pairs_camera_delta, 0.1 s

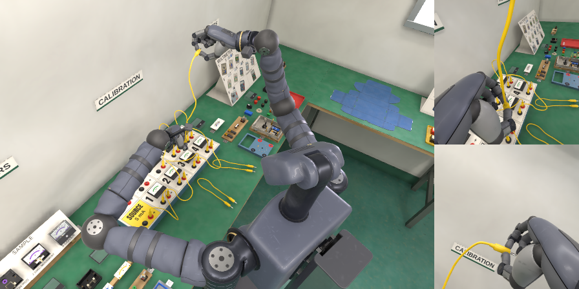R -64 -293 945, -72 39 58, -61 -75 -26, 0, tips 18 36 106, 19 57 107, 7 45 62, -10 43 56, -22 42 51. L -121 -2 1150, 39 49 78, 23 76 -60, 0, tips 18 -35 107, 19 -57 109, 7 -43 66, -10 -40 59, -21 -40 53. Base. Camera 1178, 9 -67 -73

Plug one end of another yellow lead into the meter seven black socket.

R: position x=-3 y=+0 z=+3 rotation rx=-0.2 ry=+0.1 rz=-0.1 grip=+1 thumb thumb_x=+0 thumb_y=+9 thumb_z=-4 index index_x=+2 index_y=-10 index_z=-7 middle middle_x=+0 middle_y=+0 middle_z=+0 ring ring_x=+0 ring_y=-1 ring_z=+0 little little_x=+0 little_y=+0 little_z=+0 | L: position x=-3 y=+0 z=+3 grip=-1 thumb thumb_x=+3 thumb_y=-22 thumb_z=-15 index index_x=+5 index_y=+21 index_z=-16 middle middle_x=+0 middle_y=+0 middle_z=-1 ring ring_x=+0 ring_y=-1 ring_z=-1 little little_x=+0 little_y=+0 little_z=-1 | base forward=+0 left=+0 turn_left=+0.0
